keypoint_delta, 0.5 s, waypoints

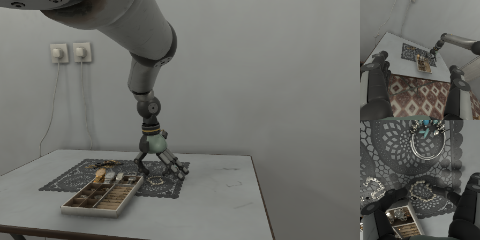R -90 344 793, 5 100 2, 94 -4 -34, 48, tips 0 -34 131, 23 101 131, 0 31 131, -23 101 131. L -535 33 387, 41 23 88, 87 -40 -30, 126, tips 0 76 145, 23 -74 147, 0 -74 147, -23 -74 147. Camera 359, -1 19 98, 100 3 0

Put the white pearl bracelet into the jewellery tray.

R500512500504500499496500502t500501499i500502499m500500499r500502498 L500500500499499500499499500
